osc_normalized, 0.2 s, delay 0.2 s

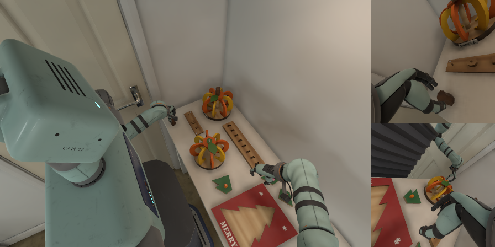R 446 -52 152, 0 0 -100, -42 91 0, 27, tips 13 12 104, 13 67 105, 6 37 62. L 268 467 59, 0 0 -100, -59 -81 0, 36, tips 13 -15 105, 20 -64 106, 6 -64 105. Base. Camera 132 -233 936, 17 57 -80, 91 -41 -10

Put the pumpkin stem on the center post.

[0.000, 0.000, 0.000, 0.000, 0.000, 0.000, 0.33, 0.000, 0.000, 0.000, 0.000, 0.000, 0.000, 0.000, 0.000, 0.000, -0.001, 0.002, -0.066, -0.001, 0.001, 0.014, 0.11, 0.000, 0.000, 0.000, 0.000, 0.000, 0.000, 0.000, 0.000, 0.000, 0.000, 0.000, 0.000]
